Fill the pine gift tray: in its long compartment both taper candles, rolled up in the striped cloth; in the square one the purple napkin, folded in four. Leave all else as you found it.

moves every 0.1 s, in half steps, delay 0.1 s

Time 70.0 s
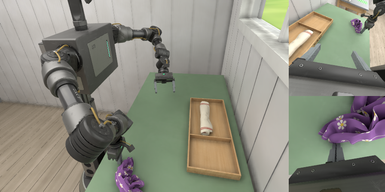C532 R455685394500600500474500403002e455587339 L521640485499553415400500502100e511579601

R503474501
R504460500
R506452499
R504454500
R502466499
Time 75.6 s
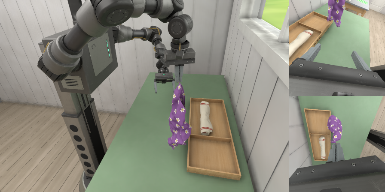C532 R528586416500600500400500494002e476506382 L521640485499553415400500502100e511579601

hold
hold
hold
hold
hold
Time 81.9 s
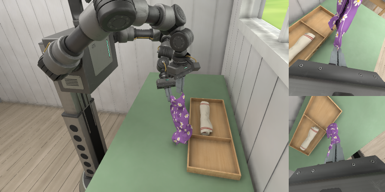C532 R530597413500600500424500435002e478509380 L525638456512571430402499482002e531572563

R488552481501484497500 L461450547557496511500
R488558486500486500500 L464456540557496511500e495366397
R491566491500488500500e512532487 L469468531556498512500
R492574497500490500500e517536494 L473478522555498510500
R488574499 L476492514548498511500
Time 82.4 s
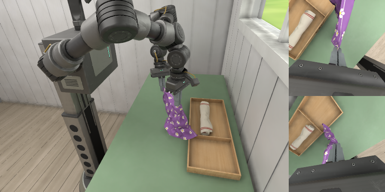C532 R527613409500600500434500425002e480516375 L515626467505596474402500479002e532540541

R483574497500496500500e517554480 L472506507540498509500
R473574496e511560470 L467526501528500506500
R465570493e506556468 L462544495515500504500
R457568490 L456558493508500503500
R455564491 L453562490503500501500
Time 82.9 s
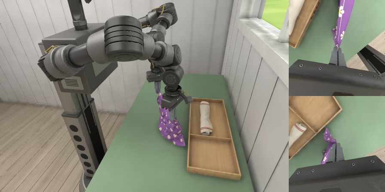C532 R522630408500600500436500423002e483529370 L509630468500600499402500479002e528535521

R453558490501500497500 L452560489501500497500
R447556489 L447556489
R444552488500500496500e487552457 L444554488500500496500
R442552487502500495500e483554457 L444552486500500496500
R444550488e484550463 L444548486500500496500
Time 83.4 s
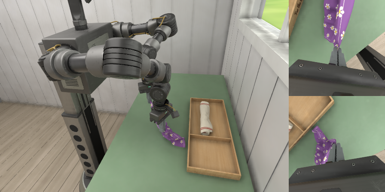C532 R508646405503600500436502423002e482540362 L495646465502600501402502478002e527547508

R446548487501500497500e484542468 L447546489500500496500
R450538490501500497500e482548469 L450540490
R453536490e479552468 L453536490
R455532491 L455532491
R459530489 L460528491
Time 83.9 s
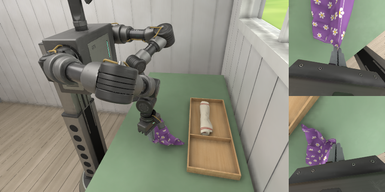C532 R496656402505600502436505423002e477552353 L482656462505600500402505478002e522557495

R468520494 L470522493
R478514496 L478514496
R488506499
L496502500
hold
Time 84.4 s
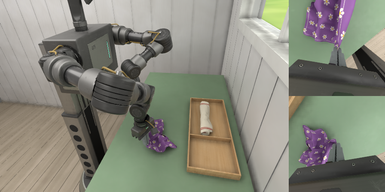C532 R490660401505600502436505423002e475557350 L476660461505600500402505479002e518563489

hold
L500500500502500499500
hold
hold
hold
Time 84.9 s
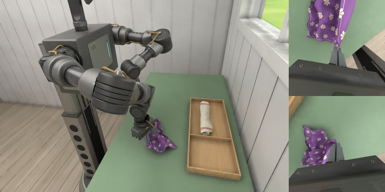C532 R490660401505600502436505423002e475557350 L476660461505600501402505479002e518563488

hold
hold
R500500500
R503500501 L503498501
R510496502498500501500 L510496502498500501500
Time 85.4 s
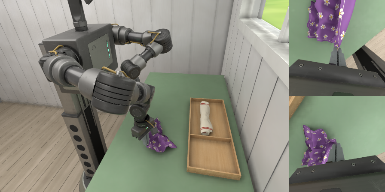C532 R490660401505600502436505423002e475557350 L476660461505600501402505479002e518563488

R518494504497500504500 L521494505497500504500
R534490510497500508500 L534492510497500508500
R547492514497498513500 L547490512498500510500
R557496516496498513500 L555496515497500513500
R560504517496500513500 L556504517496500515500
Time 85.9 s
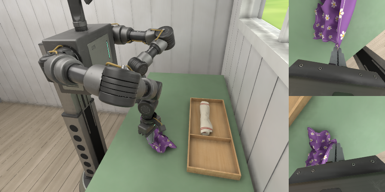C532 R496659402500600500436500423002e479555355 L482659462501600500402501479002e523561497

R560508517496500515500 L556510517496500515500
R562512516496500515500 L555512515496500515500
R559518515496500515500 L552518514496500515500
R555522515496500513500 L547522514496500515500
R551526517496500513500 L545526513496500515500
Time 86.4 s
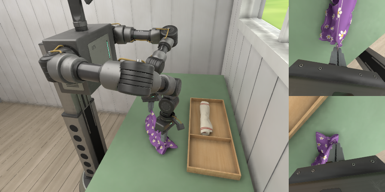C532 R511661406487599497437490423002e488557369 L496661466488599497403488479002e530564515

R547528514496500513500 L542528512496500515500e507518541
R544532511496500515500 L537530511496500515500e505518531
R539532510497500513500 L530532511496500513500
R532532511497500513500 L525532510497500513500
R527532509496500511500 L522532507497500513500
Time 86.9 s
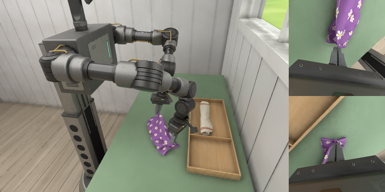C532 R523669409474596494439479423002e497565387 L507669469474596494406473480002e532569525

R523530506496500511500 L518532504498500510500
R518530504497500508500 L513530504497500508500
R513528504 L508528503
R508528503 L505526502
R504526500 L503526501
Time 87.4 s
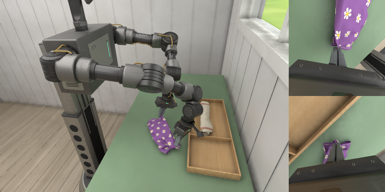C532 R528677411467594493441473424002e499576405 L511677470467594493408466480002e532576527

R504522498 L503524501
R503518501 L503518501
R503512501 L502512499
hold
hold
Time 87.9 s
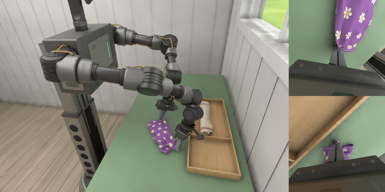C532 R529681411467594492441473424002e499581409 L511681470467594493408466480002e531580526

hold
R500498500500500500520 L498498501500500500520
L499498503
R500496500 L500496504
R498494501 L500496504
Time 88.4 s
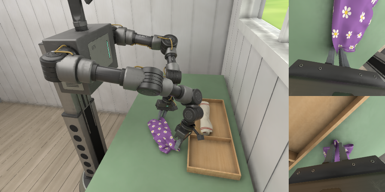C532 R529681411467594493441473424014e499581409 L511681470467594493408467480014e531580526

R500492500 L498496505
R502490499 L497494508
R505482497499504498500 L496488513500502500500
R505474497497510495500 L494482519500508496500
R503464496496522488500 L496468518498520487500
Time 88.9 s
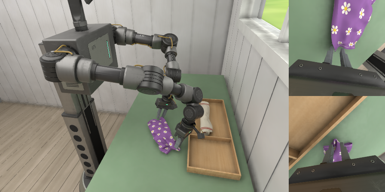C532 R529678411468594493440473425022e499579408 L511679473467594493408467481022e532578528

R496458497496536479500 L497454513496532479500e508444494
R491452500496546475500 L499446503495540476500
R487454505497552472500 L498448496495544476500
R479466511497558477500 L503460487495542482500
R471480514498560483505 L509478482495540489505
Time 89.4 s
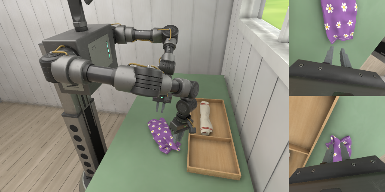C532 R528668411484599498414485451022e496569386 L510668474483599496402484511022e533566527

R464494518501562488500 L513490473494538496500
R462498517502560490500 L513496469494538501500
R457500517502562490500 L513498464494538501500
R457500517502562490500 L511500465494538501500
R457500517504562489500e486514478 L512500467494536501500e493490468
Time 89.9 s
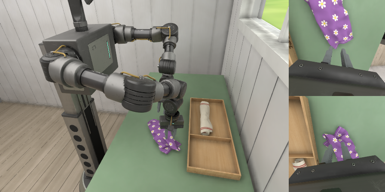C532 R519666415496600503400496502027e489571371 L513666467484599497411487543027e532562520

R458500519504562489506e477522469 L512500467492536502506
R460498518504562489500e481522476 L512498467492536502500
R460500518502562490500e490514489 L512498467494536501500
R461500520502562490500e502492499 L512498462493536499500
R463500525504560491507 L512500462493538499507
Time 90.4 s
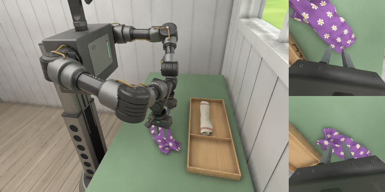C532 R510666419506600504412503548033e484576364 L516666459482598496427489567033e529560512

R471502535507560492500 L510502457491538500500
R476504546510560493500 L510502448488540499500
R481504552512560494500 L508504445488540499500e484512459
R484504553513556495500 L508506445490538498500e481520458
R490504543511544495500e517502534 L505504457493530499500e485518470
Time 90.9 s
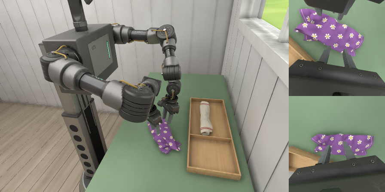C532 R502667430517598506452503588040e486579368 L518667446480598495457496590040e526561502

R493502530507530496500e517484529 L503502471495520498500e491512482
R496500515e512484519 L501500488497510499500
Re504492504 L500500496
hold
R499500498500500500500
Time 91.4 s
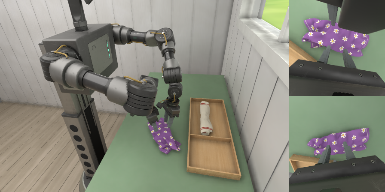C532 R501667435520598506468500595040e490578374 L519667441480598494468499595040e523564497

hold
hold
R501508502500502500500 L500508500
R503518501 L497518499498502501500
R503534501500504500500 L496534496498504501500
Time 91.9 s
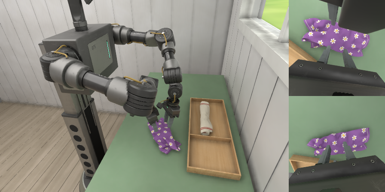C532 R501668435520598506469500595040e490578374 L519668441480598494468499595040e523564497

R505546502500504500500 L496546496497504499500e496548496
R505552502500504500500 L496552496499504498500e491556496
R504550503 L496550500500504500500e490554494
R501542502500502500500 L497544499e488548495
R500534500 L497536499
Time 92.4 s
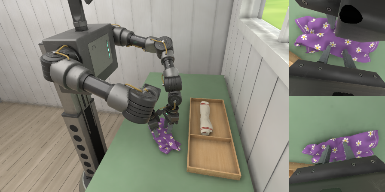C532 R502679436520598506472500596040e488586375 L518679440480598494472500596040e521575496

R500528500 L500528500
R500520500 L500520500
R498512501 L500514500
R500506500 L500508500
R500506500
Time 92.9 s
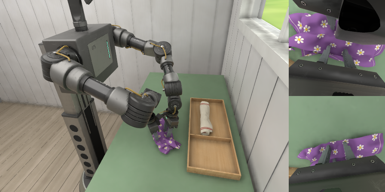C532 R502684436520598506472500596040e487591376 L518685440480598494472500596040e519581494

hold
hold
R500506500500500500500
hold
R500506500500500500490 L501504502500500500490
hold
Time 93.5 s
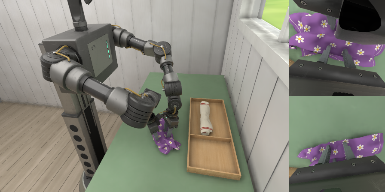C532 R502684436520598506472500596040e487591375 L518685440480598494472500596040e519581494

hold
hold
R501506497500500500490 L502504499500500500490
R501506497500500500490 L500504500500500500490
R501506497500500500496 L500504500500500500496
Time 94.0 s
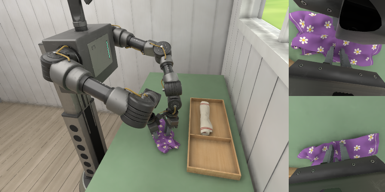C532 R502684436520598506472500596021e486591375 L518685440480598494472500596020e519581494

hold
R502506499498500501496
hold
R502506499500500500492 L500504500498500501492
R501506497500500500492 L500504500498500501492
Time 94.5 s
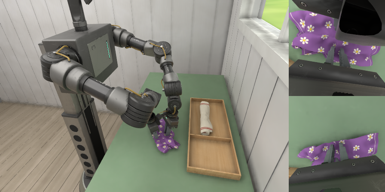C532 R503684436520598506472500596010e487591376 L518685440480598494472500596010e519581494

R501506497 L500504500500500500495
R501506497500500500495 L499504498
hold
hold
hold
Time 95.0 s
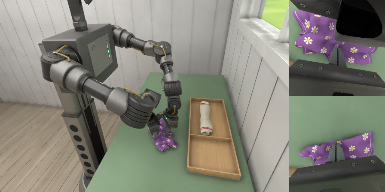C532 R503684436520598506472499596002e486591375 L518685440480598494472500596002e519581494

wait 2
R502504499
hold
L499502498
R502500499 L497500499
R502490499 L497490499
R502476499 L500474500
R502460499 L503458501
R502450499498498501500e514456502 L502448499500498500500
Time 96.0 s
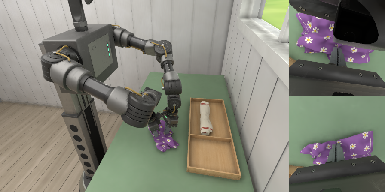C532 R503681436520598506472499596002e487590375 L518682440480598494472500596002e520580495

R506440495498492501500 L504438498498492501500
R515434490496484500500 L510432497496484502500
R523428484494476501500 L518428495494478505500
R526424480494472501500 L521426492492474506500
R533424477494470501500 L526424489491470505500
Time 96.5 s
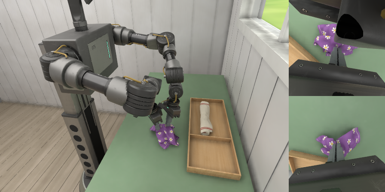C532 R506666433519598506461502592002e490577373 L520666439480597489461502592002e524570501

R537428472491470500500 L529428487490468503500
R548442467489470496500e498438487 L537442481487470500500
R561456460487470493500 L549456473486470498500
R570466453487470491500 L559466466482470496500
R576472450485470492500 L566472462481468494500e506498517
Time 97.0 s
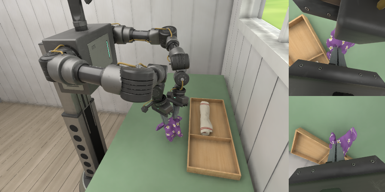C532 R516651426520598503440510580002e489562369 L528651435483595475440510580002e529564509

R579474449484468490500 L568474461480468492500e505498515
R580474450483468488500 L568474461482470491500
R577476452485470488500 L566478462482472491500
R577482452487472487500 L566482462481472489500
R575490453488474486500e497492495 L563490461483476488500
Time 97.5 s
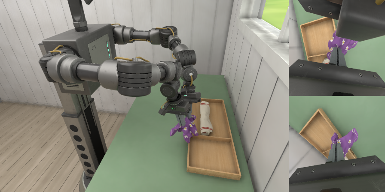C532 R535645414528596496423524559002e488556368 L544645426497591458423525559002e529564512

R572498457489480483500e498496496 L562496464487480487500
R570502458489482483500 L562502462487482484500
R568506461491484482500 L561506465489484483500
R570506460491484482500 L561506465489484483500
R570508460491484482500 L561508465489486483500
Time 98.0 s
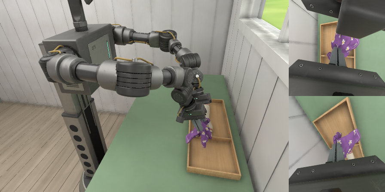C532 R555644402542591493418541540002e487556366 L562644415517584448418541540002e528568508

R570508460491484482500 L561508465489484483500
R568508461491484482500 L561506465489484483500
R564508463491484482500e503514501 L559508466489484483500
R563506466492484484500 L556508465490486485500
R552504474493488486500 L545506473491490487500
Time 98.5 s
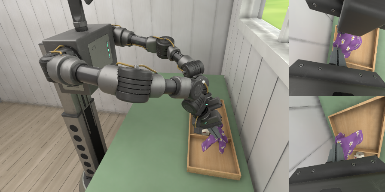C532 R570646393554584493420554527002e487560366 L575646407533576444420554526002e523575498

R536502482495492491500 L530502480493492490500
R518502491497496495500 L516502492
hold
hold
L500498500
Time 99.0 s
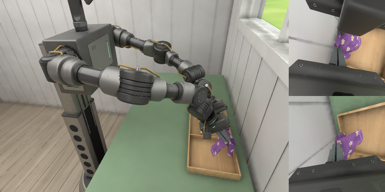C532 R578647388560580494422560519002e487563367 L582647403541571443422560519002e518579491

R500500500
hold
hold
hold
hold
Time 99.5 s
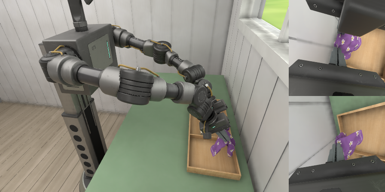C532 R578647388560580494422560519002e487563367 L582647403541571443422560519002e518579491

hold
hold
hold
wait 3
R502506499501500497500 L502508499501500497500
R504516498500498496500 L504516498500500496500
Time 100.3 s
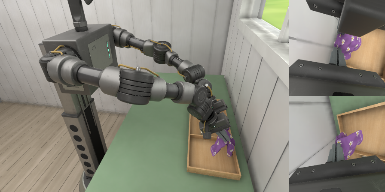C532 R578647388560580494422560519002e487563367 L582646403541571443422560519002e518579491

R507530496499498494500 L505530497498500492500
R510538497498500492500 L507538496497500490500
R508544498498500492500 L508544498498500492500
R504542500498500492500 L504544498499500494500
R490534503 L492536502
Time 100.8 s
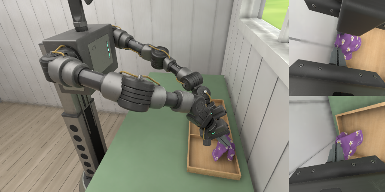C532 R580654388564576493425564519002e487569367 L584654403545568442426564519002e514586488

R476526505501500502500 L478524505500500500500
R464512509503500505500e494494488 L465512511501500506500
R454506512502500508500 L454504512502500508500e535480547
R448500513503500510500 L448502513505500509500
R444502513504498512500 L444502513505498511500
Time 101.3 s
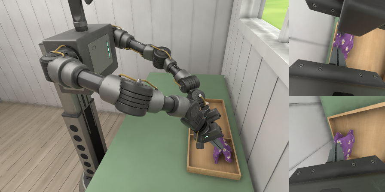C532 R573660390563578494424563519002e486571365 L577660404544569443425563519002e517588493

R445504512505498511500 L445504512506498512500
R450504512505498511500 L448504513507498510500
R462502510503500510500 L461502511506498508500
R475502508 L475502508505498506500
R487500505502500504500 L488500504
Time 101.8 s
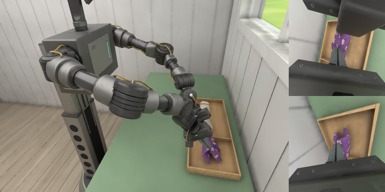C532 R561660393556583497419555520002e482569360 L565660407539576447419556520002e521584500

hold
R499500498
L500500500
hold
hold
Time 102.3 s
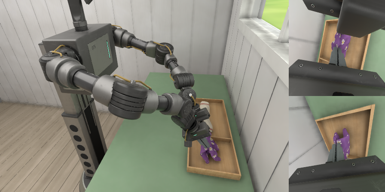C532 R560660393555583498419554521002e482568359 L564660407538577448419555521002e521584499

R492500502 L492500502501498502500
R484502504499498503500 L484502504
R471502508501498506500 L470502506503498505500
R459502512502498508500 L459504512505498509500
R451504514503500510500e493492490 L449504515505498511500
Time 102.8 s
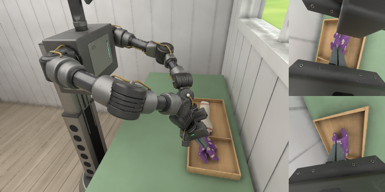C532 R556661394553585499417552520002e481568358 L560661408537578450417552521002e522584500

R448506513503500510500e493492490 L449506515505498509500
R452510511503500510500e495494494 L452510511503498510500e504498507
R458516510503500510500 L460514509503500510500
R472524507503500510500 L471522506503500510500
R486532503501500511500 L486532503503500510500
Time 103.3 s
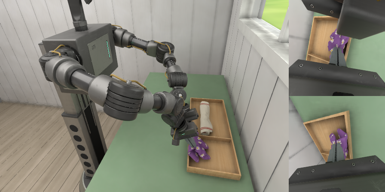C532 R546663397547588501414546521002e479567356 L549663411532582453413546521002e523584503

R503536501501500511500 L502536499503500510500
R513538498502500508500 L513538498503500510500
R516538496504500507500 L519538497502500508500
R518536495503500505500 L518536495501500506500
R518530495501500506500 L518532495500500504500
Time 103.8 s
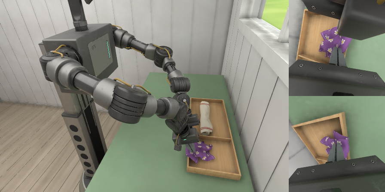C532 R546672397539592503410538522002e481572359 L550672411524586455410537522002e520588499

R516528496501500506500 L516528496500500504500
R516522496500500504500 L514524497502500504500
R513520495500500504500 L513520498502500504500
R508516498 L510514497502500504500
R506510499 L506510499
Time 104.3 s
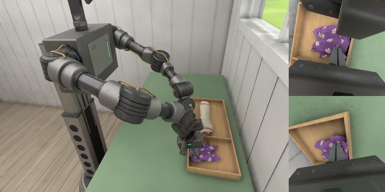C532 R550678396535594503409534522002e484577364 L553678410521587455409534523002e514592493

hold
L500502500
R500500500
hold
hold
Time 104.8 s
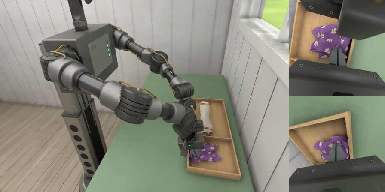C532 R551680395535594503408533523002e485578365 L554680410520587456408533523002e512593490

hold
R496498502501500502500 L498496501
R492494502 L495494503
R486488503501500502500 L487490505499500503500
R479486504502500504500 L479486504500500504500
